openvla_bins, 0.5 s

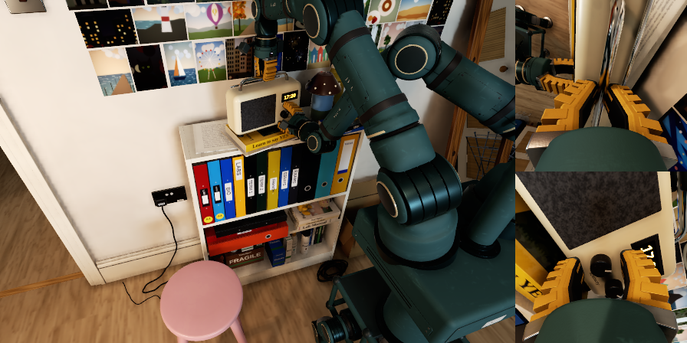R 96 -195 1037, -50 -54 68, 23 -84 -50, 47. L 25 -313 976, 0 78 63, -49 -54 68, 9. Camera 1459, 0 -78 -63

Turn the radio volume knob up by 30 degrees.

128 128 128 128 128 128 133 128 128 128 128 128 128 137
